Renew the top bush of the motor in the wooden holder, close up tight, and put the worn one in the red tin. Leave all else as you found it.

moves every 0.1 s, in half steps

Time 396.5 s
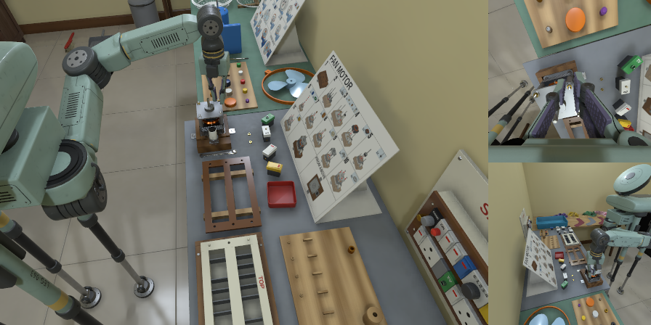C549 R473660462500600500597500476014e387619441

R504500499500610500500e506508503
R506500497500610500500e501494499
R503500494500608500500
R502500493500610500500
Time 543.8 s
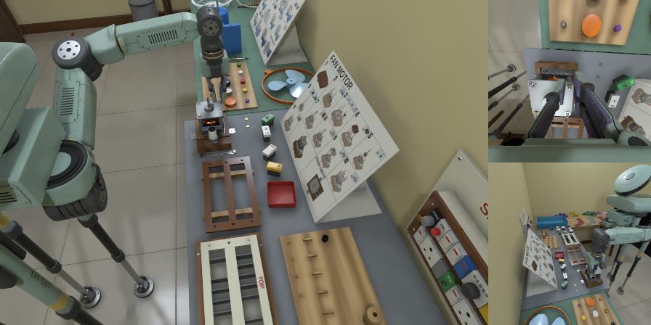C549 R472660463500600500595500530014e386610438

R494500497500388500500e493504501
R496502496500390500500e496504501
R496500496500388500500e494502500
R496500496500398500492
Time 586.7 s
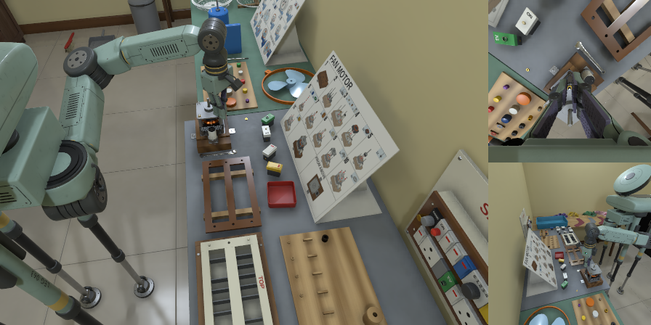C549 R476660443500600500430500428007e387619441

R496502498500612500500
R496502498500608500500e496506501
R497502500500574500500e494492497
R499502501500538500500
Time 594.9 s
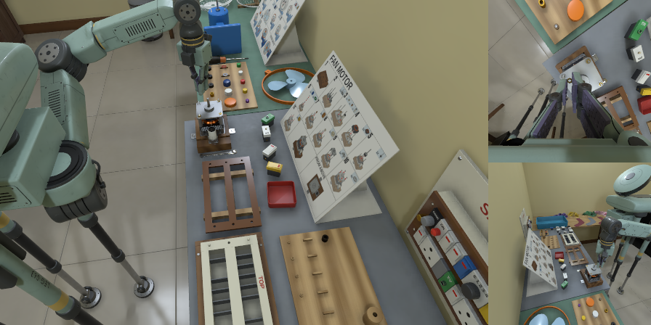C549 R458648458500600501593500464007e375610436

R469530490499436501500e466508493
R487530495499468501500
R499518499
hold
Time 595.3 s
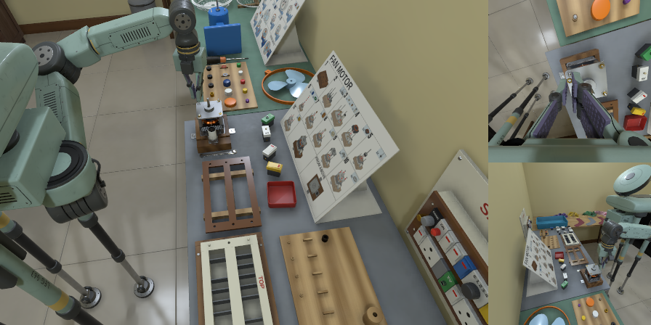C549 R456653457500600500599500486007e370611435

hold
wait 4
R501502501
R501508501
R500510500
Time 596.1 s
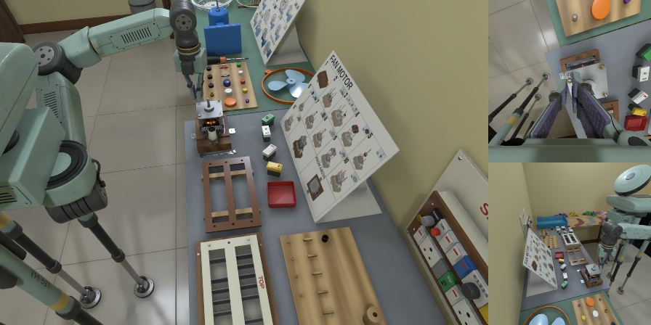C549 R456654457500600500599500486007e371611435

R500510500
R500510500
R500512500
R500512500
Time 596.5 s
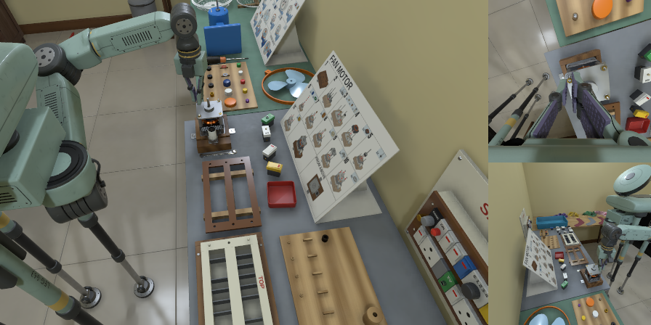C549 R456656457500600500599500486007e370612435

R500510500
R500510500
R500510500
R500510500
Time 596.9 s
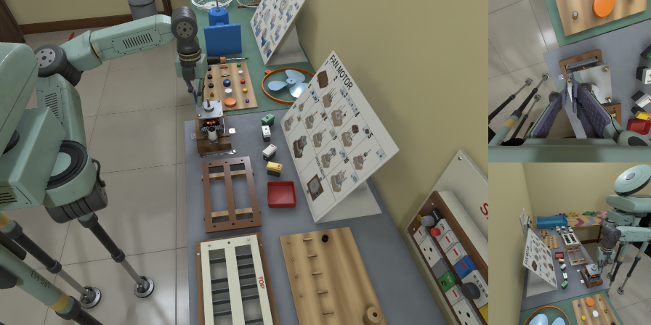C549 R456658457500600500599500486007e370614435

R500512500
hold
R500504500
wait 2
R499502501500544500500
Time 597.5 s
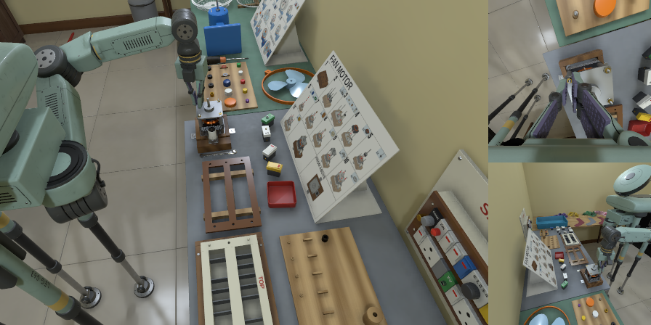C549 R456659457500600500599500486007e370614436

R496502501500590500500
R496502504499608499500
R496502504499610499500e496506501
R497502506500610500500
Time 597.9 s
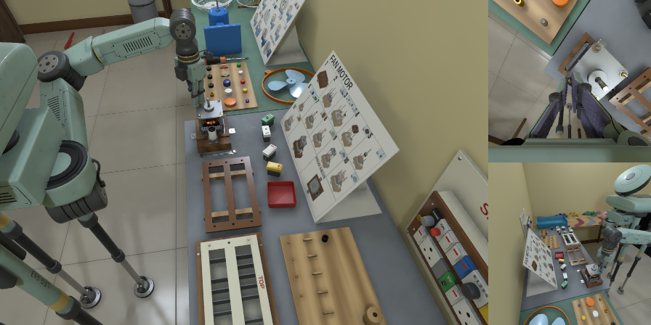C549 R455660458500600500564500423007e369618437

R498502507500608500500e500500500
R500502506500606500500e499498499
R501502507500606500500
R503502506500606500500e503498500
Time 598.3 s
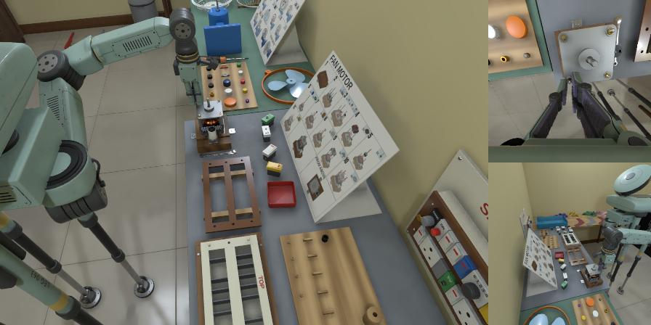C549 R454660459500600500490500401007e369619437

R503502506500610500500
R504502504500606500500e506506503
R504502504500608500500e504492499
R506502503500606500500
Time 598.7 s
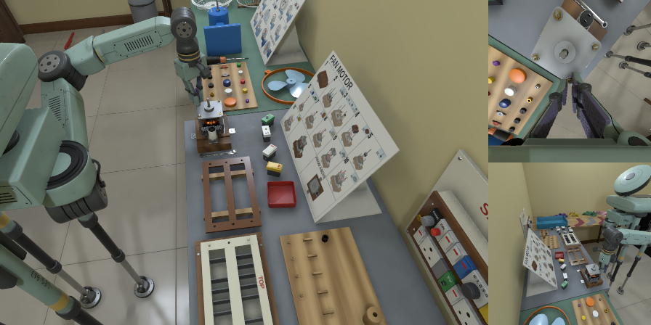C549 R455660460500600500420500440007e370618437

R507502502500606500500e504500502
R507502502500606500500e504492499
R506502500500606500500
R507502499500608500500e503498500
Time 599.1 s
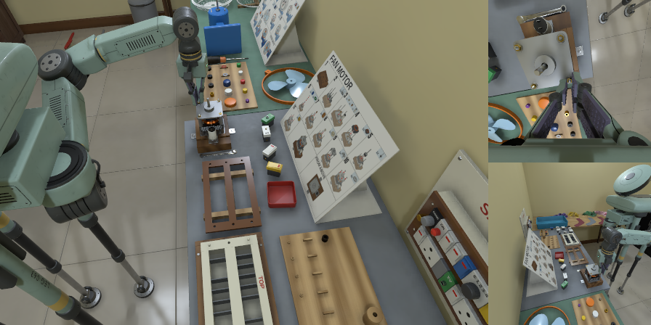C549 R456660460500600500401500517007e371619438

R506502497500606500500e501494499
R506502497500604500500
R504502496500600500507
R503502497500564500500
